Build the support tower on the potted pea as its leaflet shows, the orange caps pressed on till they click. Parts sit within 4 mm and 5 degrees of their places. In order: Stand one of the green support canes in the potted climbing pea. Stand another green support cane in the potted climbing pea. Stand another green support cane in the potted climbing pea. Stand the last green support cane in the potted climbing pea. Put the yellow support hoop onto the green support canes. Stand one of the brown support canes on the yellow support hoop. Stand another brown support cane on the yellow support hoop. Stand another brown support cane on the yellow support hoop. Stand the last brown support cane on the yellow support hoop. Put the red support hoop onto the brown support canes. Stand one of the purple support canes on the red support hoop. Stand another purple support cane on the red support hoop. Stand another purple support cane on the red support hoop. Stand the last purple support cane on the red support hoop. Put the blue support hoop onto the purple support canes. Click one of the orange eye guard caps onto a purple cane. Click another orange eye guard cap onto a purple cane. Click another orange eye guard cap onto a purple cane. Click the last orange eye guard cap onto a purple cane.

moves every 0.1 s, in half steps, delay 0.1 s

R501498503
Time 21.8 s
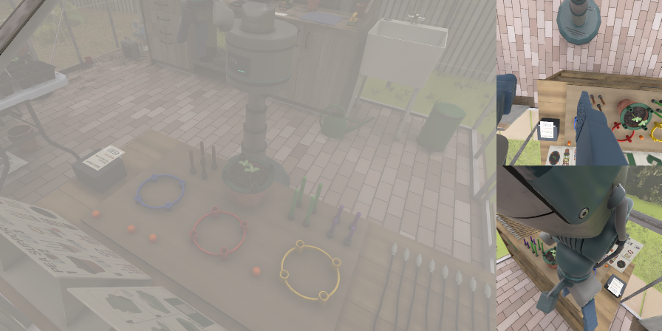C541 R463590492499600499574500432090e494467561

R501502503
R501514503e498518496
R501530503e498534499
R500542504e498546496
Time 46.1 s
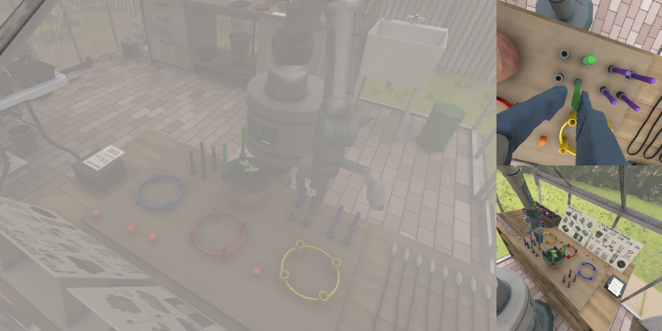C541 R551652382500600499586500450021e547508435

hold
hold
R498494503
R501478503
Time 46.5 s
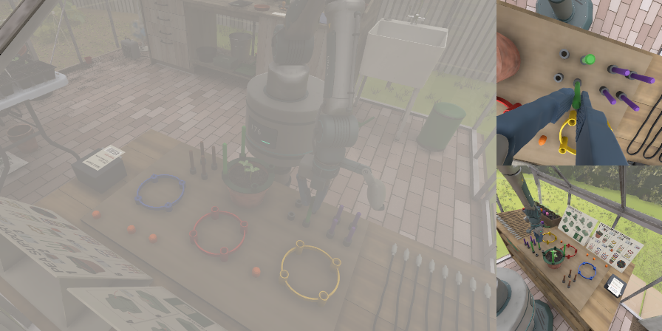C541 R551651382500600500586500450010e547508435

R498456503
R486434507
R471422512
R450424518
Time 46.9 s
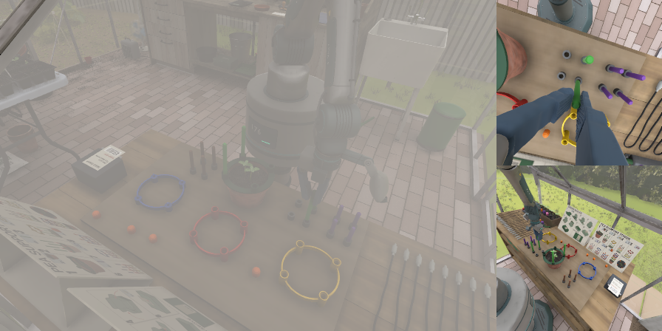C541 R550643382500600499586500450011e546503441

R435432523501500498500
R424440525
R417446525500500500500
R417450525
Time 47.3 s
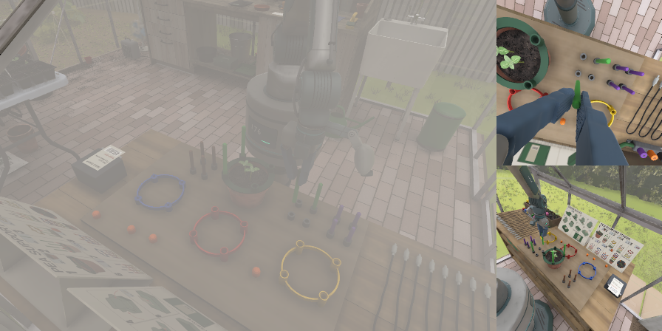C541 R536628386501600499586498450010e538494452

R417452525
R422458521
R431468518
R452484515
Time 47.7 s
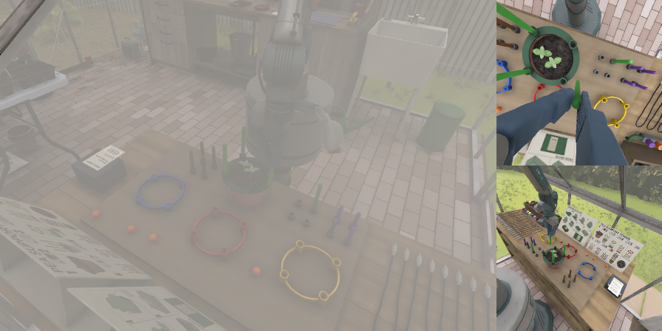C541 R518618391501600499586498450010e532490461

R472498510
R488508507
R498510503
R501506503
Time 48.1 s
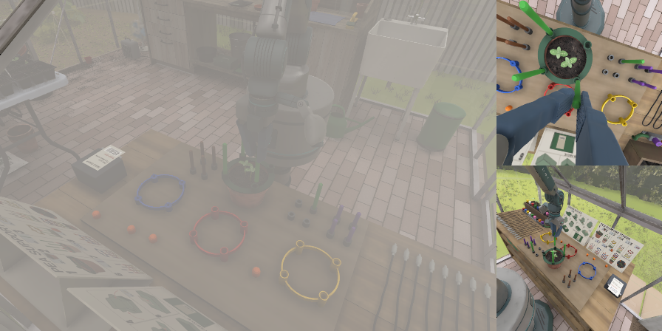C541 R511617393501600499586499450010e529490462

hold
R500498504498500499500
hold
hold
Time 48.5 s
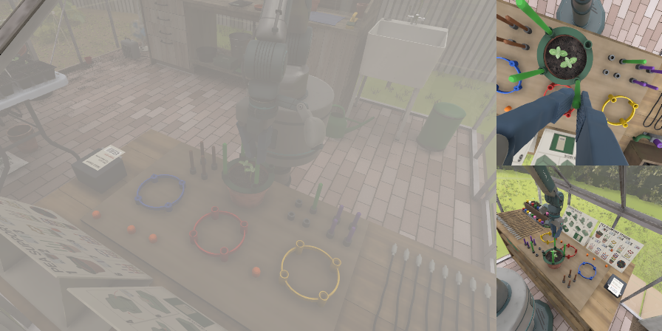C541 R511619393501600499586499450010e529490462

R497508501
R493520500
R494526501
R498524503
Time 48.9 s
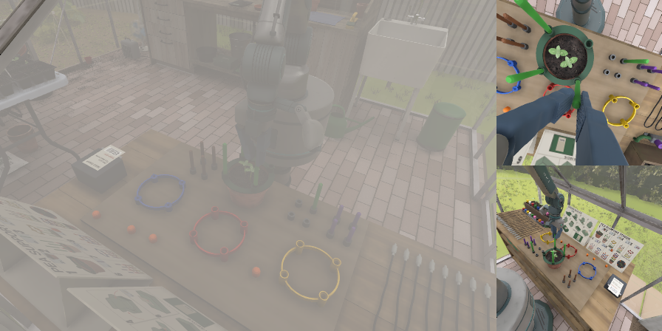C541 R510621393501600499586499450010e528491460

R502520504
R501512503
R501504503
hold
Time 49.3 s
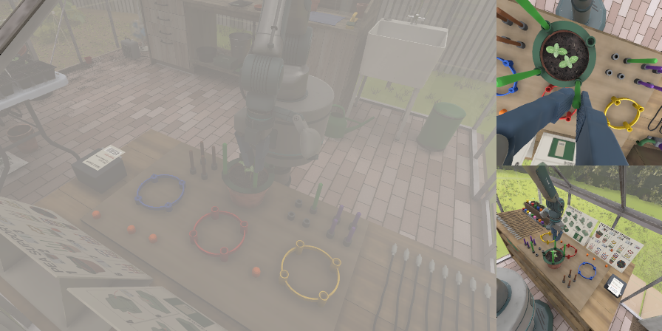C541 R510626392501600499586499450010e527493457

hold
R501502503500500500511
hold
hold
hold
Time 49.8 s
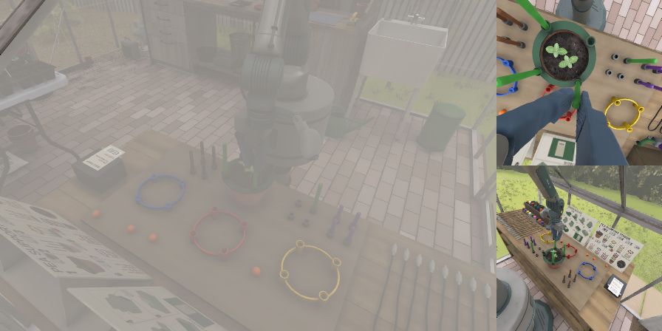C541 R510626392501600499586499450016e527493457

R501486503
R502466501
R509448501
R518440502
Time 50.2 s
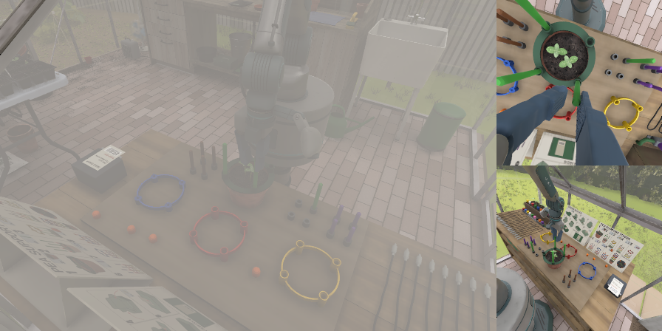C541 R510623392501600499586499450021e528492458

R537452505
R564474508
R584498509
R593514508
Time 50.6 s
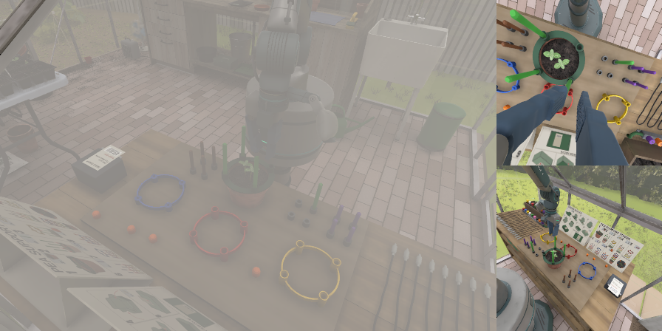C541 R519614393501600499586499450021e533488465

R591528506
R587538506500500500500
R584548507
R581556504
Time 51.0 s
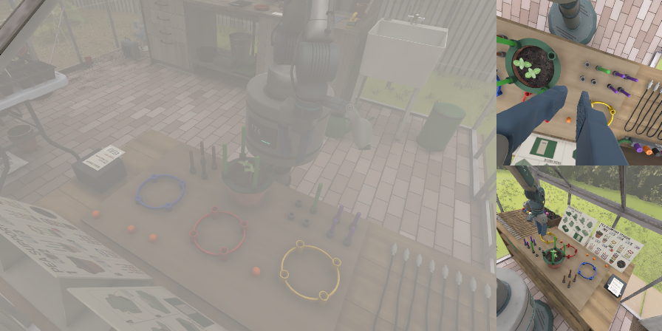C541 R539620394500600499586500450021e540489463

R572558503
R562556504
R547548504
R531538503
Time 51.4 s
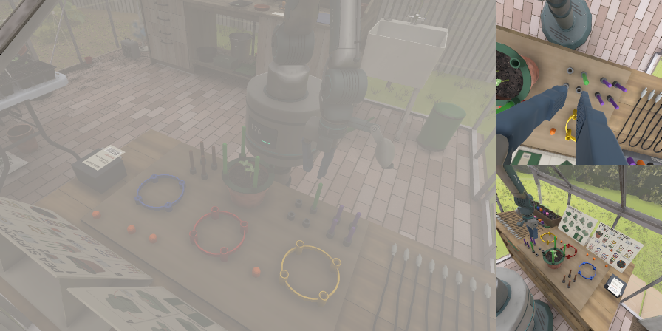C541 R555633394500600499586500450021e547494454

R515526503
R505516503
R500508504
R500502504
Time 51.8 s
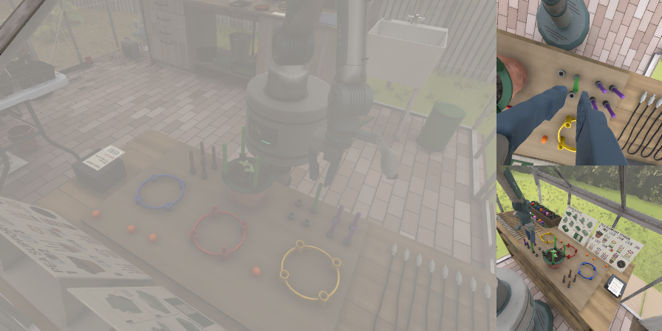C541 R559639394500600499586499450021e550497449

hold
hold
R501512503
R501530503
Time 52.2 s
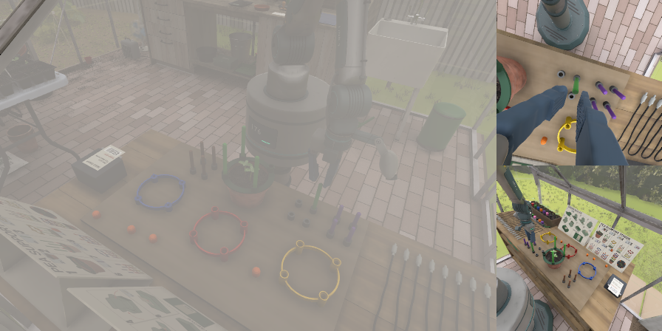C541 R559640395501600499586499450021e550497449

R501542503
R500544504
R498534506
R497518505
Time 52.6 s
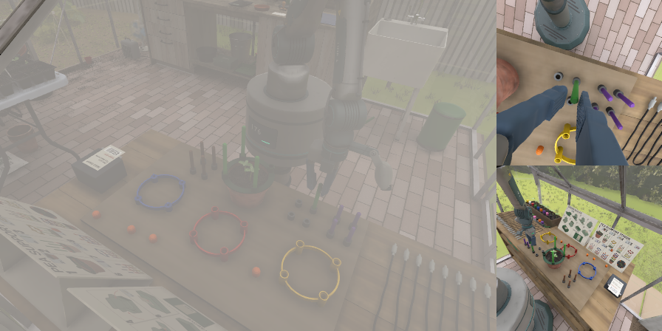C541 R559650395501600499586499450021e551502442

R497506505
hold
hold
R499498502500500500479
hold
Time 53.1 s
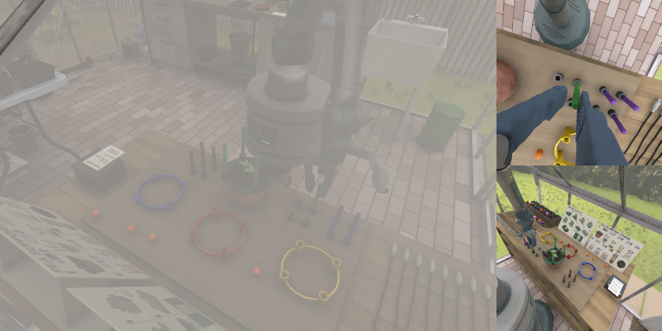C541 R559652395501600499586499450021e551503440

R501496503
hold
hold
hold
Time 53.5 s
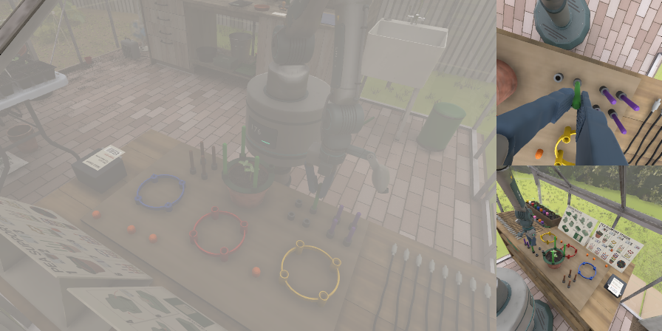C541 R559652395501600499586499450010e551503441

R501494503
R501478503
R499456502
R490436508
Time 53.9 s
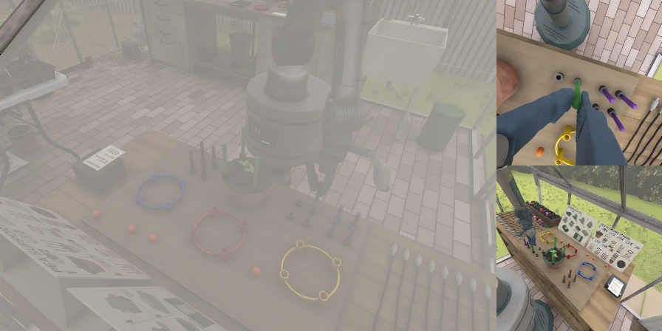C541 R559649395500600499586499450010e551502442

R476424518
R456426531
R441434540500500500500
R433442545
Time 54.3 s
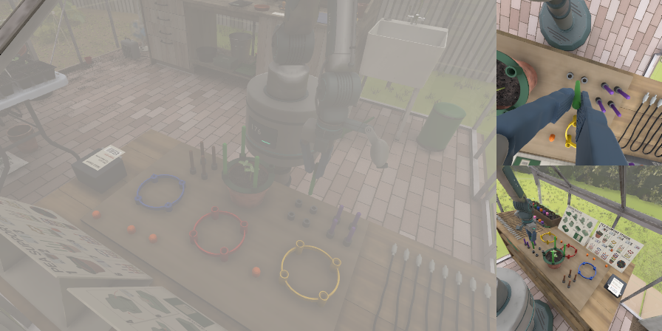C541 R552633399501600498586498450010e546493454

R430446545500500500500
R427448543
R426450540
R433456538502500501500
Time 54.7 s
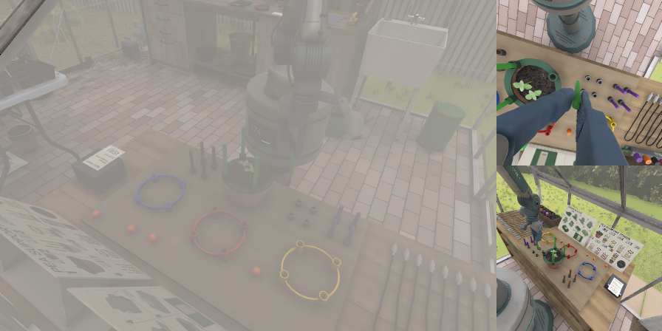C541 R536622408502600498586497450010e539486470

R441466533
R456484524
R474500514
R490510508
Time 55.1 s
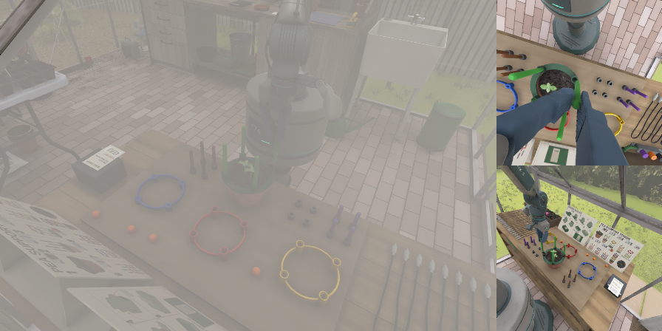C541 R524617414502600498586497450010e536483479

R498510503500500500500
R501506503
hold
hold
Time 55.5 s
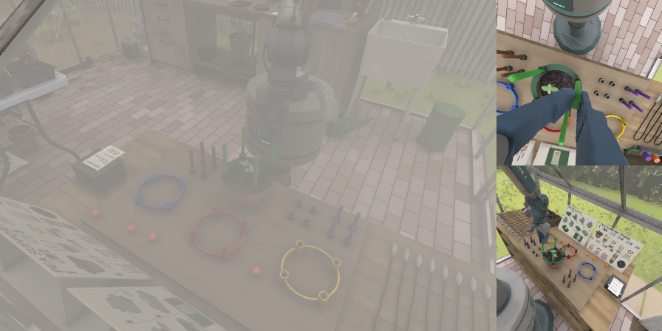C541 R524619414502600498586498450010e535484478

hold
R498508503501500503500
R498520503
R501526503
R500524504
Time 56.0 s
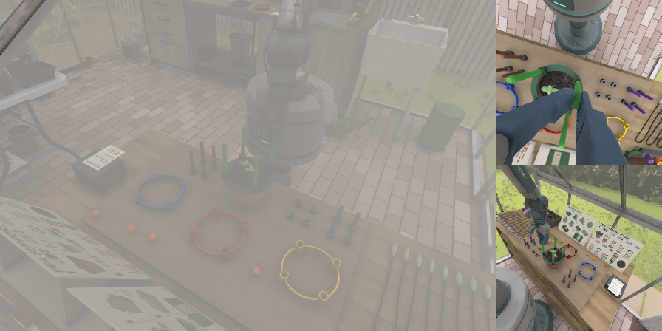C541 R523621415501600499586499450010e535484476

R500518504
R501514503
hold
R501500503
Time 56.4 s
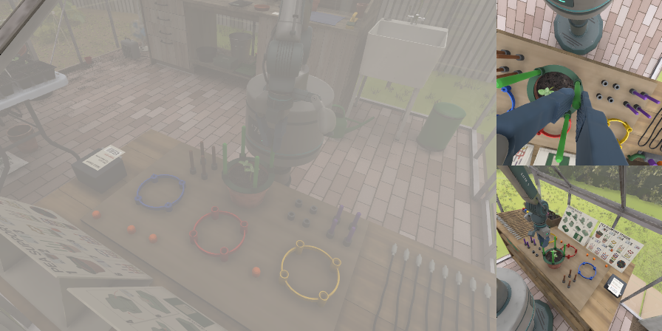C541 R523626415500600499586499450010e534486472

hold
hold
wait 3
R501498503500500500511
hold
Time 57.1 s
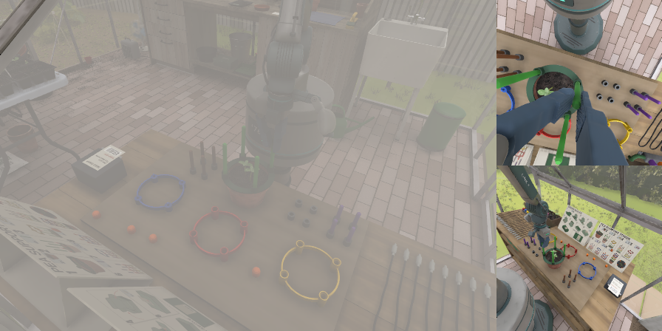C541 R523626415500600499586499450010e534486471

hold
hold
R501484503
R504462500
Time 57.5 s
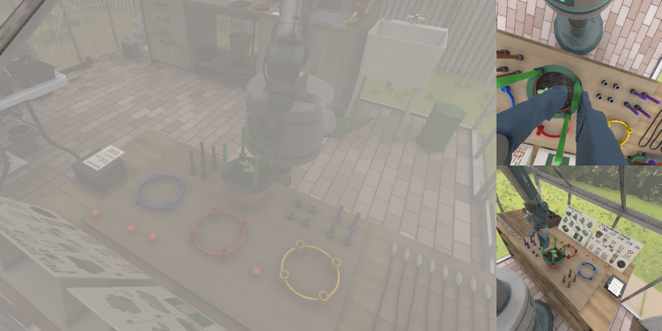C541 R523626415500600499586499450021e534486471

R504446493500502500500
R505442482
R506462458500504500500
R508496432500508500500
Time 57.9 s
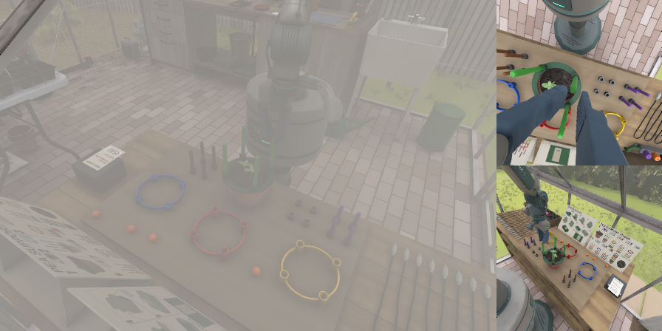C541 R524615411500600499586499449021e536483478

R512528415500510500500
R515546410500510500500
R517556411500510500500
R517560415498510499500
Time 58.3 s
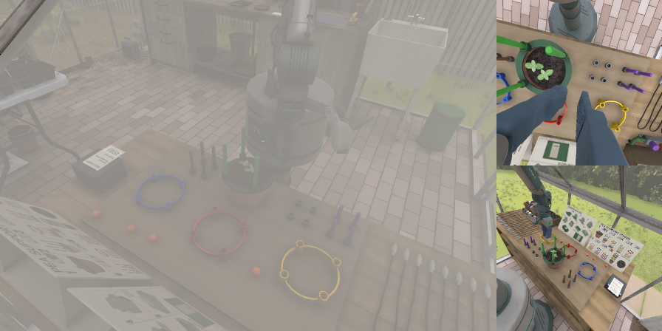C541 R527622392500600500582500443021e535489462

R514566419497510501500
R513572425497510501500
R513578428497510501500
R511580428497512501500
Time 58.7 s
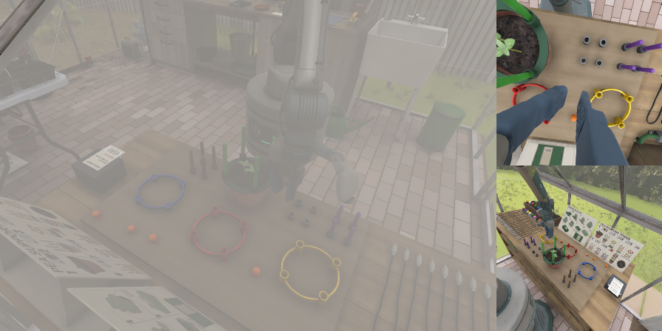C541 R531637375500600500577500436021e536502442

R511578431497512501500
R511576435496510500500
R508566448496506500500
R504550464
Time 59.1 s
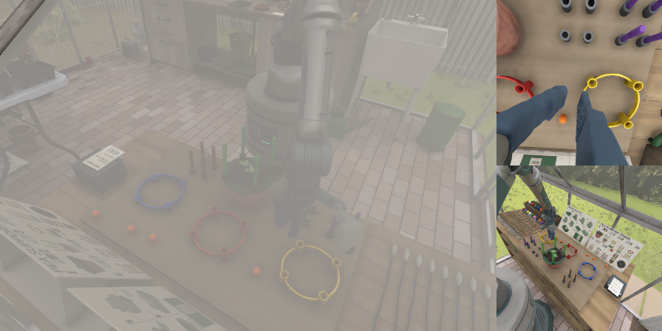C541 R533655359500600500572500431021e537518425

R503532481
R502520494
R500510500
R500504504
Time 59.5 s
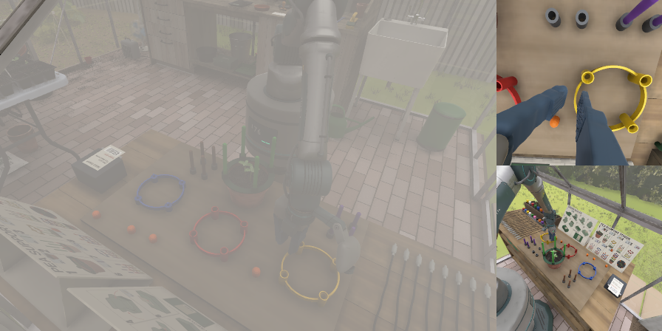C541 R534662355500600499572500430021e537526420

hold
hold
hold
R502512501
R503528499
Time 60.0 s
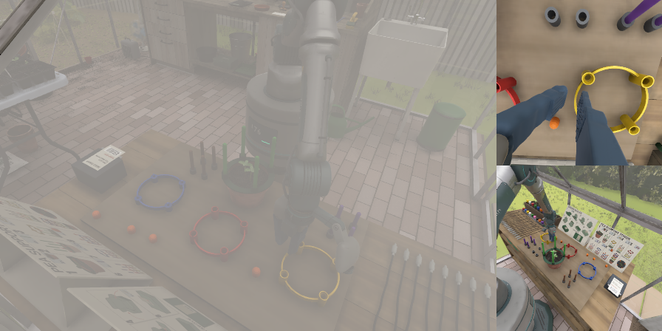C541 R534662355500600499572499430021e537527419

R502540501
R500540504
R497528505
R497516505
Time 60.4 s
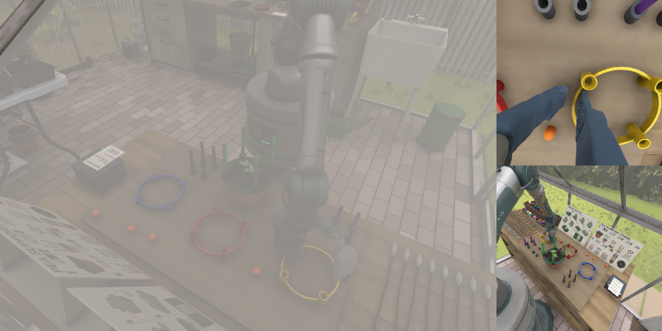C541 R534671355500600499572499430021e537532416

hold
R500500504
hold
R501498503500500500478
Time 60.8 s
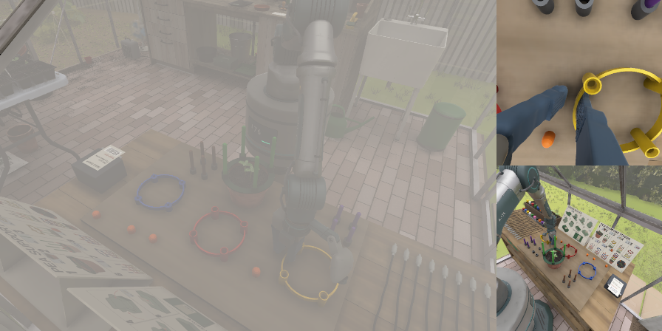C541 R534673355500600499572499430021e537534415

hold
hold
hold
hold
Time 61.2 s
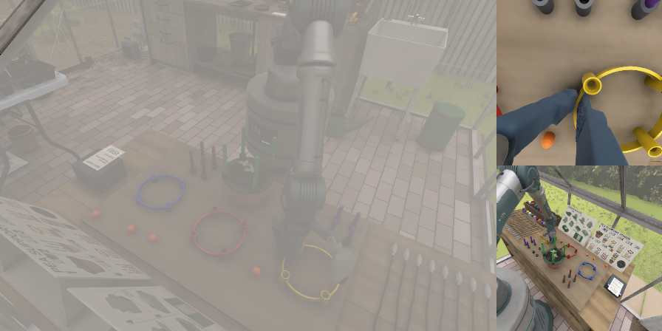C541 R534673355500600499572499430005e537534415

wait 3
R498476503
R497450508
R494424520
R493408533
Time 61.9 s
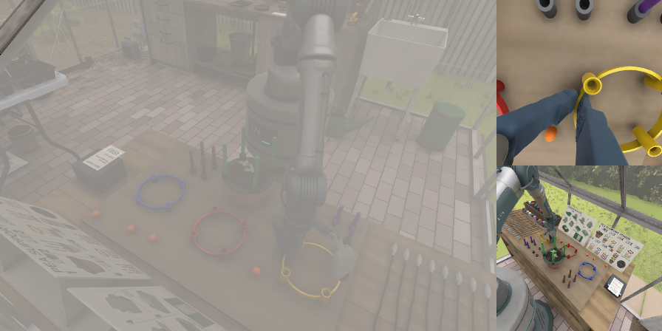C541 R533668356500600499572499430005e537530417

R488404547
R484410558
R482416565
R482418569
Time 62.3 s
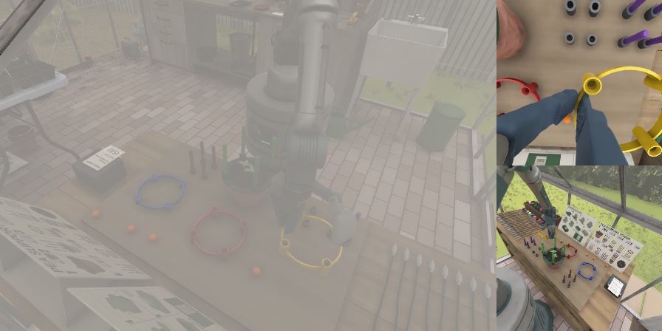C541 R531649365500600498572499430005e535513430

R480420571
R479420572
R477422573
R474424574
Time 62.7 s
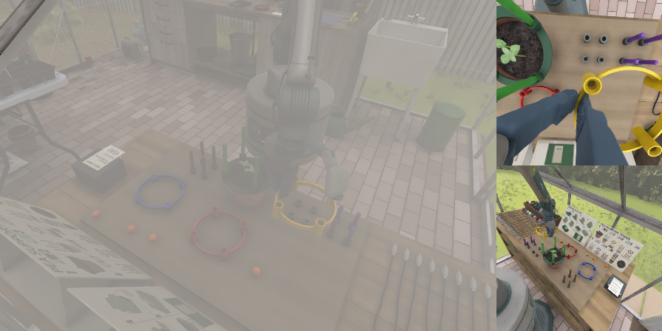C541 R526632380500600498572499430005e534498446

R468430575
R460436577
R449450579
R439462580
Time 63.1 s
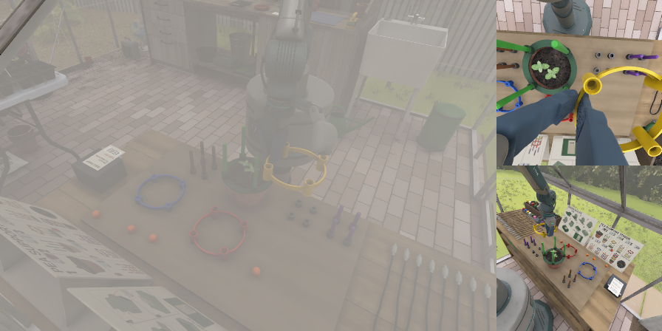C541 R519617396500600498572499430005e533488466

R433470578
R428476578
R431482574
R436490566502500501500
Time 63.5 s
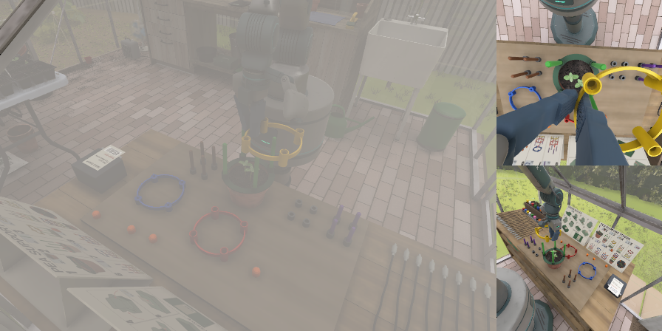C541 R505610412500600498572499430005e531483480

R454502549
R470514531
R486516515
R497514505
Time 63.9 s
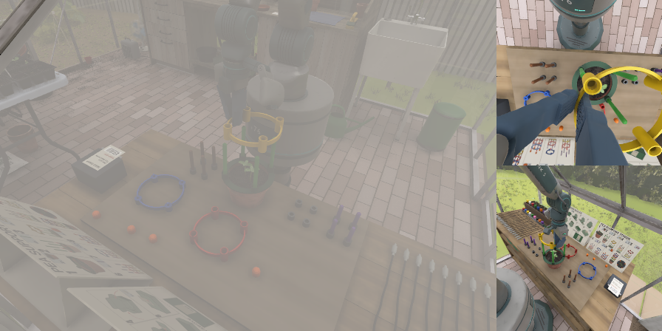C541 R494611423500600499572499430005e529482485

hold
hold
hold
hold
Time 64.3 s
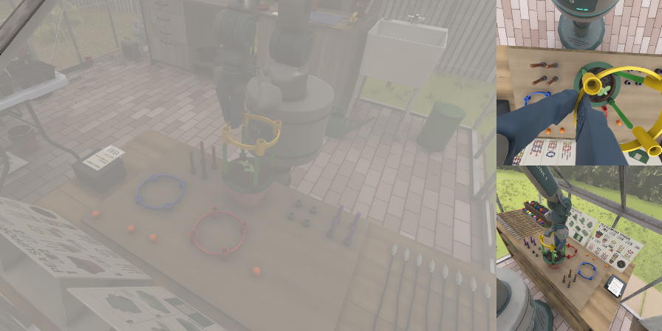C541 R494613423500600499572500430005e528483483

R498510503498504499500
R497520505497506498500
R497520505497504498500
R500516504
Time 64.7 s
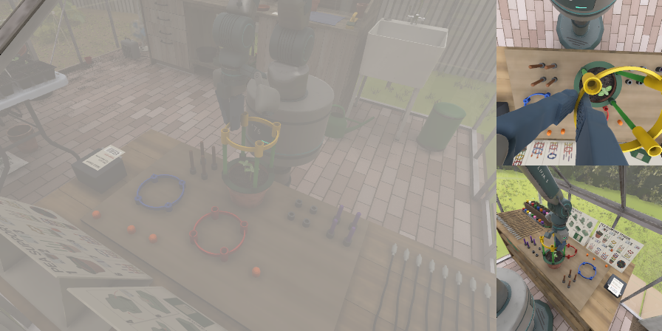C541 R493616424500600498570498429005e527483482

R501514503
R502514501
R502514501
R502512501
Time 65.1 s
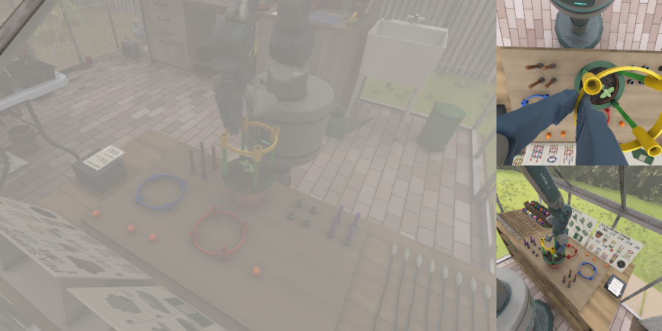C541 R493619424501600498570498428005e525484480

hold
hold
R501502503500500500514
hold
